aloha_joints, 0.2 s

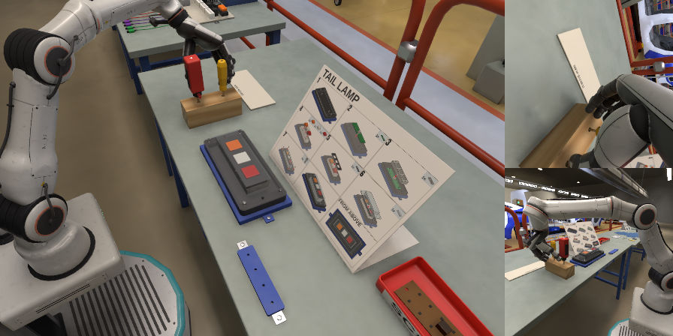R joints -32 27 68 -65 94 -3, 650 206 956, -21 -51 -84, 97 -3 -23, 84, tips 21 14 177, 30 119 178, 6 119 178, -18 120 173, -39 122 155. Torso joints 322. Base. Camera 230 -675 1533, 39 58 -72, 83 -56 0
[-0.558, 0.468, 1.182, -1.130, 1.647, -0.052, 0.62, 0.021, 0.014, 0.177, 0.030, 0.119, 0.178, 0.006, 0.119, 0.178, -0.018, 0.120, 0.173, -0.039, 0.122, 0.155, 0.322, 0.000, 0.000, 0.000]

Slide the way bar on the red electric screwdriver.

[-0.582, 0.458, 1.155, -1.116, 1.670, -0.025, 0.52, 0.021, 0.023, 0.177, 0.030, 0.110, 0.178, 0.006, 0.110, 0.178, -0.018, 0.112, 0.173, -0.039, 0.114, 0.155, 0.322, 0.000, 0.000, 0.000]
